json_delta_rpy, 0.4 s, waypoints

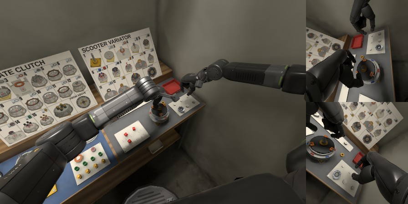R 518 -329 132, 0 0 -100, 86 51 0, 8, tips 15 30 124, 15 64 125, 6 43 74, -10 40 66, -21 39 60. L 481 -163 128, 0 1 -100, -82 58 1, 23, tips 16 -20 107, 17 -73 107, 6 -43 74, -10 -40 66, -22 -39 60. Base. Head -15 50. Camera 67 -24 665, 62 -16 -77, -26 -97 0

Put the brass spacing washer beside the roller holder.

{"right": {"position": {"x": 0.3, "y": 0.1, "z": -0.6}, "grip": 0.01, "thumb": {"thumb_x": 0.8, "thumb_y": 7.3, "thumb_z": -1.8}, "index": {"index_x": 0.9, "index_y": -8.0, "index_z": -2.0}, "middle": {"middle_x": 0.0, "middle_y": 0.2, "middle_z": -2.2}, "ring": {"ring_x": -0.1, "ring_y": 0.0, "ring_z": -1.7}, "little": {"little_x": 0.0, "little_y": 0.5, "little_z": -1.8}}, "left": {"position": {"x": 1.7, "y": -7.1, "z": -9.3}, "rotation": {"roll": -0.6, "pitch": -0.3, "yaw": -0.4}, "thumb": {"thumb_x": -0.3, "thumb_y": 0.0, "thumb_z": -0.6}, "index": {"index_x": -0.2, "index_y": 0.0, "index_z": 0.0}, "middle": {"middle_x": 0.0, "middle_y": 0.0, "middle_z": 0.5}, "ring": {"ring_x": 0.3, "ring_y": 0.0, "ring_z": 0.0}, "little": {"little_x": 0.4, "little_y": 0.4, "little_z": -0.2}}, "base": {"forward": -0.1, "left": 0.0, "turn_left": 0.0}, "head": {"pan": 0.0, "tilt": -0.1}}
